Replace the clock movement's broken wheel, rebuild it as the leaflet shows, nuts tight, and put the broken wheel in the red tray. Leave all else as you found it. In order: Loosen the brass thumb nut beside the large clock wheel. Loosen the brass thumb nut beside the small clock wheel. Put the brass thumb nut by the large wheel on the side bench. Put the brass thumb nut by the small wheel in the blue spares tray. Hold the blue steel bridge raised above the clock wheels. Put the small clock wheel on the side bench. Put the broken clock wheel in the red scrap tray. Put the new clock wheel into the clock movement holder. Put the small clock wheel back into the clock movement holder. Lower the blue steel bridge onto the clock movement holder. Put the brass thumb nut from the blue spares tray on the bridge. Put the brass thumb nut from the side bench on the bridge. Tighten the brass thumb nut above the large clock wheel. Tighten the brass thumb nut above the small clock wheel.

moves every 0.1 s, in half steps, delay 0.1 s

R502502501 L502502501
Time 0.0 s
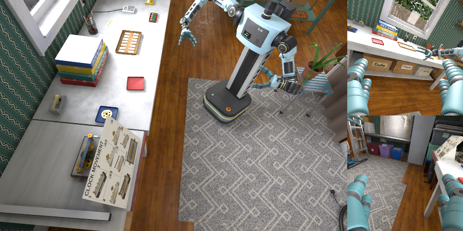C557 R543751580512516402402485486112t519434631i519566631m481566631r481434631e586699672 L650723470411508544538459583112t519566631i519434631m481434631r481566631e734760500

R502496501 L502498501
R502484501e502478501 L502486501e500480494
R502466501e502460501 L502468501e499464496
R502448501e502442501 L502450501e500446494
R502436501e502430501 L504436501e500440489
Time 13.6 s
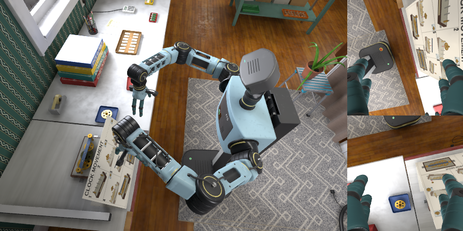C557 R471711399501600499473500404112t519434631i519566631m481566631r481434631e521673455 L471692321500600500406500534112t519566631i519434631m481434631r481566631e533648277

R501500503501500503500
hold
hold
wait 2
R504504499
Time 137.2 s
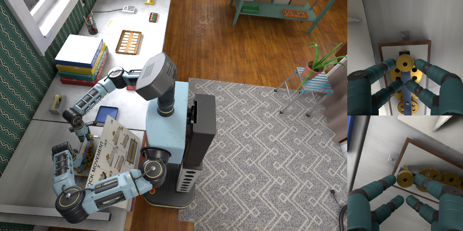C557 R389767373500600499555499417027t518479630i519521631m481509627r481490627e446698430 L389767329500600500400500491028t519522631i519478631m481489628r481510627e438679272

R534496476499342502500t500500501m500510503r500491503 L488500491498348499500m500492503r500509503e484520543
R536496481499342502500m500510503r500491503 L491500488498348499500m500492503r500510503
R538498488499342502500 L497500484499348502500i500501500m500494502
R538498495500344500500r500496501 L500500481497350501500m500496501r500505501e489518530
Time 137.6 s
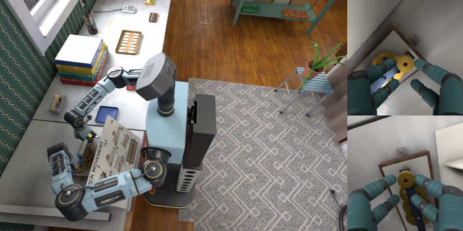C557 R392767371500600499599500489027t518479631i519522631m481519630r481481630e445696431 L386766327500600499443499418028t519522631i519477631m481481631r481519630e437679273

R536498500500344500500m500502501 L507502479499350502500e488516528
R534498506500344500500m500502501 L509500480500350500500e492514523
R528498510498344499500t500499500r500499501 L516500480500348500500m500499500e490516522
R524500515500346500500r500499501 L518500479498348499500e493514519
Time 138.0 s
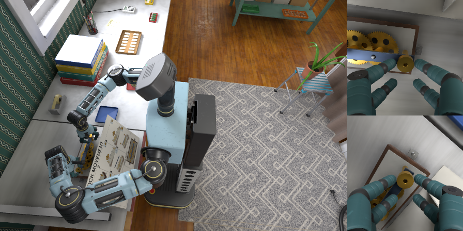C557 R396767373501600500573500569027t518479631i519522631m481521631r481479631e446695434 L385766323500600499526499403027t519522631i519478631m481479631r481522631e438678271

R521500518500346500500m500501500 L524500481498348499500e492514516
R516500521500346500500r500499500 L527500484500348500500e492512516
R511500523500344500500 L530500487500348500500e493514514
R505498523500344500500 L531502492500348500500e491510518
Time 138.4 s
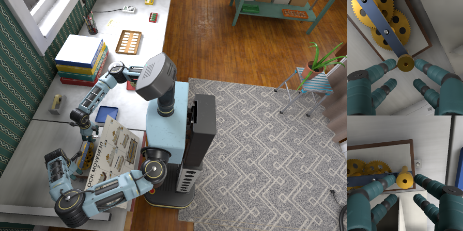C557 R398767376500600500495500600028t518478631i519522631m481522631r481478631e446693437 L387766320500600500591500458027t519522631i519478631m481478631r481522631e440677268

R499500521500344500500 L531500496498348499500e491510520
R495500519500344500500 L531500503497348501500e486510527
R493500514500344500500 L530500506497346501500e485510529
R490498509498344499500 L526500511499346502500e485508531
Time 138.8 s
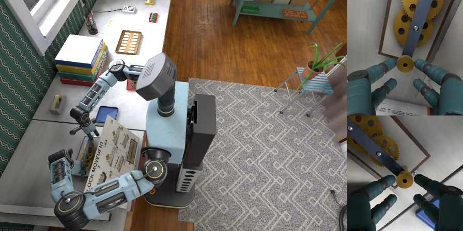C557 R396767379500600501420500560028t518478631i519522631m481522631r481478631e447692439 L392766320500600500591500542027t519522631i519478631m481478631r481522631e440675266

R489498502498344499500 L522500514499346502500e480512537
R488498498500348500500 L519502518500350500500e478510543
R493500491499362502500 L515500518500366500500
R498500489499384502500 L509500516500386500500
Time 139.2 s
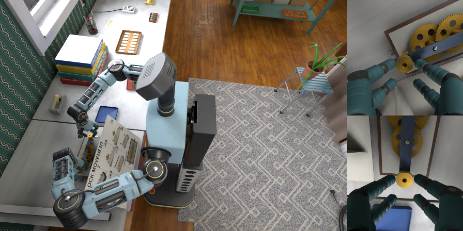C557 R392766380500600500402500479028t518478631i519522631m481522631r481478631e446691437 L394767323500600500529500596027t519522631i519478631m481478631r481522631e440673268

R502500490500412500500 L507500511499416502500
R508498490500438500500 L505500508499440502500
R510498491500462500500 L505502504497466501500
L504500501498484499500
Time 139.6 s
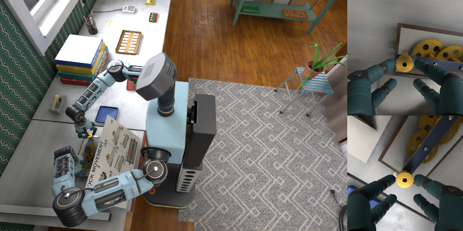C557 R391767379500600500418500443028t518478631i519522631m481522631r481478631e445691436 L394766325499600500489500599027t519522631i519478631m481478631r481522631e439673269

L504500499
hold
hold
Rt500505500i500495500m500495500r500505500 Lt500495500i500506500m500505500r500496501
R518500492498498499500 L505500498499502502500
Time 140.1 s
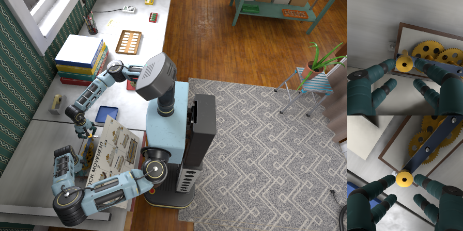C557 R390766379500600500419500441026t518479631i519521631m481521631r481479631e445691435 L394766325500600500486500599025t519521631i519479631m481479631r481521631e439673270

Rt500505500i500495500m500495500r500505500 L505500498499504502500t500495500i500506499r500496500
R518500492498504499500t500502500i500499500m500499500r500501500 L505500498499508502500t500499500i500502499
R519500494500518500500t500506498i500492497m500493498r500507498 L504502495500522500500t500495499i500510497m500506498r500493498
R520500497500540500500t501511496i500484494m500487495r500514495 L505502491498544499500t500491497i500517494m500513495r500486495
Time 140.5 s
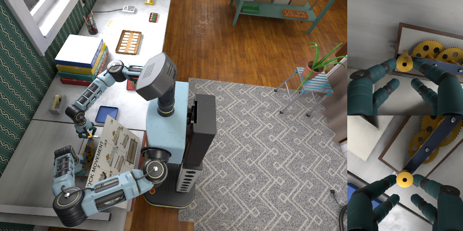C557 R391767380500600500417500445021t518481632i519518631m481516631r481484631e446691436 L394766325499600500491500600021t519518631i519481632m481484631r481517631e439673269

R526500499500576500500t501514494i500480491m500483492r500518492 L504500484498580499500t500488494i500523490m500517492r500482492e488524521
R530498500500610500500m500487494r500513494 L501500479497614501500t500488495i500522491m500513494r500487494e489522519
R533498497500634500500t500514495i500480492m500491496r500508496 L495500477500636500500t500487495i500523490m500509496r500491496e489526517
R534498495500644500500m500492497 L493500478500644500500i500523491m500508497e489528517
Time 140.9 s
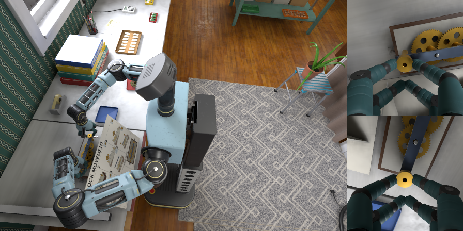C557 R393767381500600500400500496018t519482631i519517631m481506627r481494627e446691438 L394767323500600500544500590018t519517630i519482631m481494627r481506627e440673267

R531500490500646500500 L488500481500648500500e489530519
R528500487500646500500 L484500486499648502500e484532528
R525500484498648499500 L483500489499650502500e483534530
R522500480498648499500 L482500496499650502500e481534536
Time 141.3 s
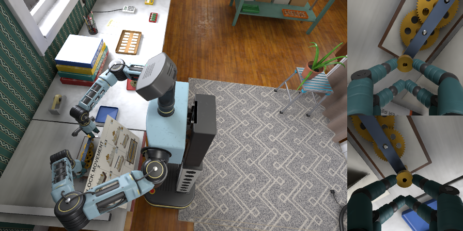C557 R397767379500600501430500572018t518482631i519517631m481506627r481494627e447692439 L391767320500600500596500528018t519517631i519483631m481494627r481506627e441675266

R517500476500648500500 L484500503498650499500e478534543
R511500474500648500500 L485500507498650499500e477532547
R507498475500648500500 L489500513500650500500e476530549
R502498475500648500500 L492500516500650500500e478532549
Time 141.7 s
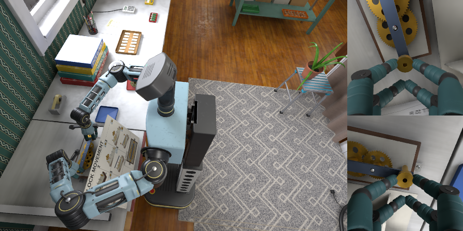C557 R398767375500600500507500600018t518483631i519517631m481506627r481494627e446694437 L387767321500600500584500446018t519517631i519482632m481494627r481506627e440677268

R500498477500648500500 L497500520500650500500e477532551
R495498477500648500500 L502500524498650499500e475530557
R492498480499646502500 L506500525500650500500e479528552
R491498484499646502500 L511500527500652500500e479530552
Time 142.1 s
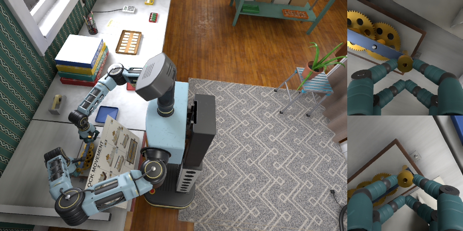C557 R396767372501600500579499561018t518483631i519518631m481506627r481494627e446695433 L385767324500600500516500401018t519517631i519483632m481494627r481506627e438678271

R491498488499646502500 L516500527500652500500e480532550
R491498490500646500500 L521500525499652502500e481528546
R491496495500644500500i500479490 L526500522499650502500e486524538
R494496498500644500500 L529500519499650502500e488522534
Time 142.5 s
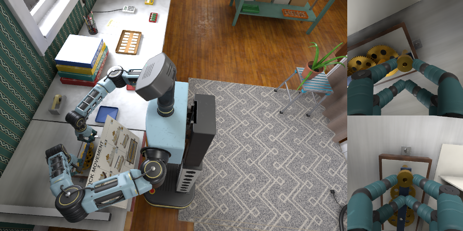C557 R392767371501600500598499481018t518483631i519517631m481506627r481494627e445697430 L386767327500600500437500423018t519517631i519482632m481494627r481506627e437679272

R497496501500644500500 L531500513498650499500e488524532
R501496504497644501500 L531500509498650499500e490524528
R505494508497644501500 L531500503498650499500e492524523
R509494510497640501500 L530500498500646500500e494520517
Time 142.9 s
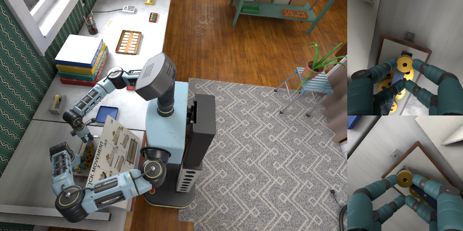C557 R389767373500600499551500414018t518483631i519517631m481506627r481494627e446698430 L389767329500600500400500496018t519517631i519482632m481494627r481506627e438680272

R514494507498624499500 L528500493500630500500e495518515
R517494506498602499500 L524500492499610502500e491516520
R519494500500574500500 L520500492499582502500
R518494496500550500500 L513500492497558501500
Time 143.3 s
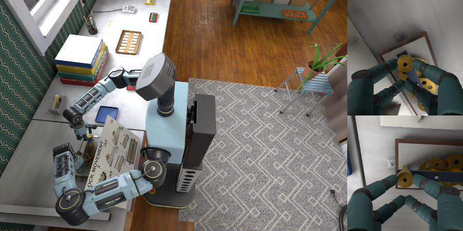C557 R389767376500600500487499401018t518483631i519517631m481506627r481494627e447700432 L392767328499600500419499558018t519517631i519483632m481494627r481506627e439680269

R520494492500528500500 L510500495498534499500
R519494490497510501500
hold
hold
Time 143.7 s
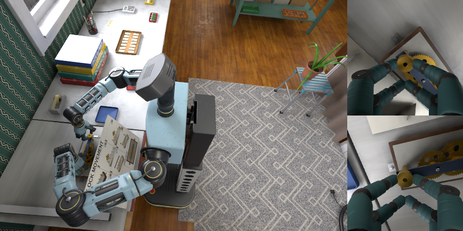C557 R389767377500600500472500404018t518483631i519517631m481506627r481494627e447700433 L393767328500600500429500570018t519517631i519483632m481494627r481506627e439680269

hold
R518494485498490499500t500510496i501484494m500494497r500506497 L505500498499496502500t500490496i500517493m500506497r500494497
R518494485498482499500t500503499i500494498m500498499r500502499 L504500499499486502500t500496499i500506498m500502499r500498499
R519494477500442500500t500499500i500501500m500501500r500499500 L499500504500448500500t500501500i500499500m500499500r500501500
R519494471499396502500t500497500i500503500m500503500r500497500 L492500505500402500500t500503500i500497500m500497500r500503500e482518544
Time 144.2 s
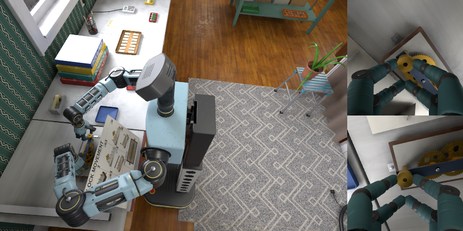C557 R389767377500600500476500403020t518482631i519518631m481506627r481493627e447700432 L393767328499600500426500567020t519518631i519482632m481494627r481507627e439680269

R521494465499360502500t500496500i500504500m500505500r500496500 L487500506500368500500t500504500i500495500m500495500r500505500e481516548
R524496464497346501500m500504500 L485500505500352500500r500504500e480516550
R529496468497342501500t500498500 L485502501500350500500t500502500e481522548
R531498473497342501500t501500500i500499500m500506502r500494502 L484500498498348499500e484524545
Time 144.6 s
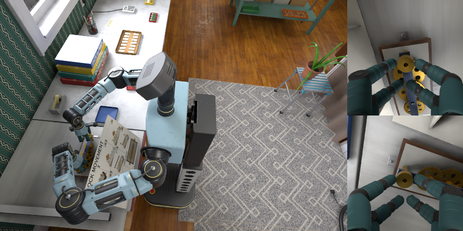C557 R389767373500600500546500411028t518478631i519522631m481511627r481490627e446698430 L390767329500600500400500502028t519522631i519478632m481489627r481511627e438680272

R534496476499342502500t501500500i500499500m500508503r500492503 L486498491498348499500t500499500m500494502r500506502e486520540
R536496481499342502500m500508503r500491503 L491498488498348499500m500492503r500508503e486518538
R536498488500342500500m500506502r500493502 L495500483500348500500i500501499m500492503r500508503e485518535
R536498494500344500500t499500500m500504501 L500500483500348500500m500494502r500506502e490516528
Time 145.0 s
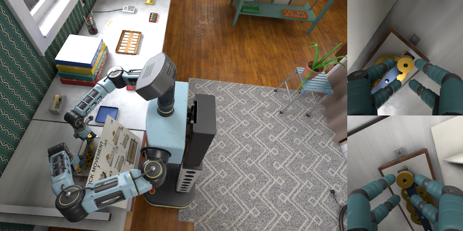C557 R392767371500600500598500478028t519478631i519522631m481518630r481482630e445697431 L386767327500600500434500425028t519522631i519477632m481483629r481517629e437679272

R533498501500344500500i500501500r500497501 L505502481500348500500e492520523
R531498507500344500500 L510500478498350499500e493516521
R529498513500344500500m500501500 L516502478498350499500e490518522
R526500518500346500500 L520500480498348499500m500499500r500501500e491510520
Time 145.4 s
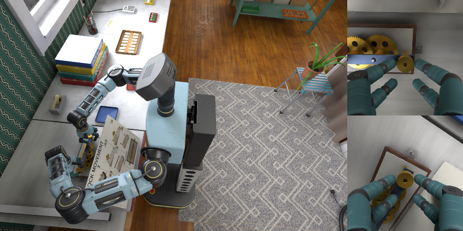C557 R396767372500600500580500560028t518478631i519522631m481521631r481479631e446695434 L385767324500600500515500401027t519522631i519478631m481479631r481521631e438678270

R520500520500346500500 L524500481500348500500e490512516
R515500523500346500500 L525500484500348500500e492512516
R509500522500344500500 L528500487500348500500e493514514
R505500523500344500500 L529502491500346500500e491508520
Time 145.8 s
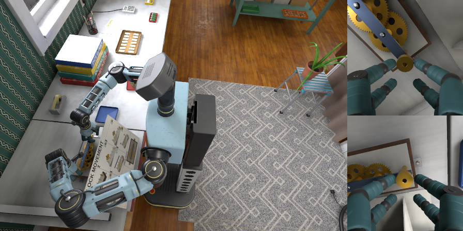C557 R398767375500600500505500600028t518478631i519522631m481521631r481478631e447693437 L387767320500600500585500448027t519522631i519478631m481478631r481522631e440677267

R499500521500346500500 L531500496500346500500
R495500519500346500500 L529500502500346500500
R491500514500346500500 L530500506500346500500e486510527
R490498509500344500500 L526500511500346500500e481510536
